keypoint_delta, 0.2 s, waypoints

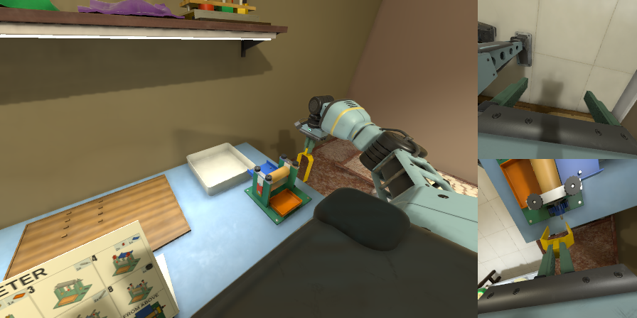R 325 407 630, 0 100 -1, -46 1 89, 10. L -259 1030 -283, 1 100 -1, -83 0 -55, 110. Base. Camera 1447, 0 59 81, 100 0 0

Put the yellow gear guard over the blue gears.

R479502513498501512505500492 L500500500500500500500500500 B500500500
